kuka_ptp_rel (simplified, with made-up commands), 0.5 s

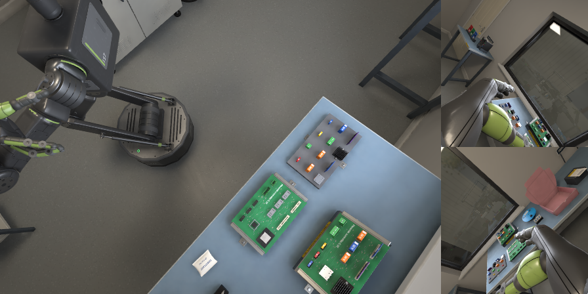R joints 104 125 -13 137 107 -93 130, 172 -398 423, 95 26 -18, 23 -95 -19, 96, tips 15 -12 123, 21 106 124, 4 106 125, -13 107 122, -28 104 102. L joints 94 32 -53 136 -142 87 -28, 407 -11 401, 43 -90 -9, -90 -43 -3, 96, tips 15 12 123, 21 -106 124, 4 -106 125, -13 -107 122, -28 -104 102. Torso joints 338. Base. Camera 559 -583 842, -6 28 -96, 100 0 -6

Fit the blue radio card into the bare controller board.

R: PTP_REL {A1 0.16, A2 0.09, A3 0.09, A4 -0.08, A5 0.17, A6 -0.11, A7 -0.12}
L: PTP_REL {A1 0.13, A2 -0.06, A3 0.06, A4 0.16, A5 0.07, A6 0.22, A7 0.10}
SET_base({forward 149.2, left -11.6, turn_left -15.10})
